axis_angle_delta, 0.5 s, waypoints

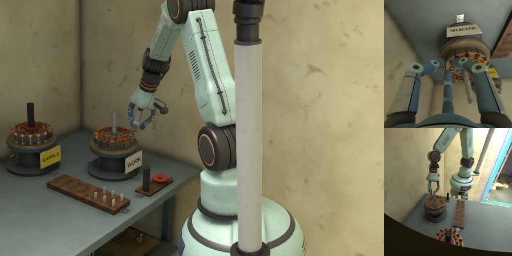R 283 -425 173, 23 -15 -96, 87 47 14, 19, tips 0 -18 147, 15 9 146, -15 9 147. Base. Camera 6 1157 806, 5 -93 -37, -99 -8 7

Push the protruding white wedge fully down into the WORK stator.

position: 0.0 0.0 -1.9; rotation: 0.40 0.03 -0.91 0.1; gripper: 1.9; index: 0.0 0.0 0.0; middle: 0.0 0.0 0.0
base: 0.0 0.0 0.0
